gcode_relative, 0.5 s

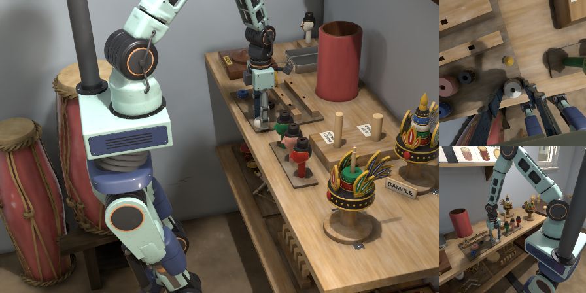R 414 156 36, 0 0 -100, -1 -100 0, 56. Base. Camera -64 -1462 1045, 17 82 -55, 97 -23 -4

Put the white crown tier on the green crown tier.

G91 G1 X-0.5 Y-0.4 Z-0.3 A0.0 B0.0 C0.0 S16.4
